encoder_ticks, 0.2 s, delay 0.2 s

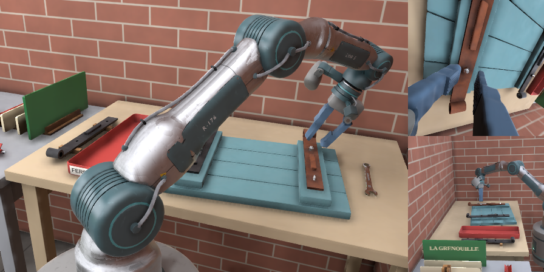R joints 38 47 59 20 91 -44, 580 -316 89, -2 45 -89, -6 89 45, 30. Torso joints 29. Base. Camera -460 -280 518, 88 23 -41, 27 -96 4
2476,2586,2719,2278,3088,1547,30,29,0,0,2048

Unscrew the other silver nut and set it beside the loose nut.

2478,2594,2715,2281,3086,1561,30,29,0,0,2048
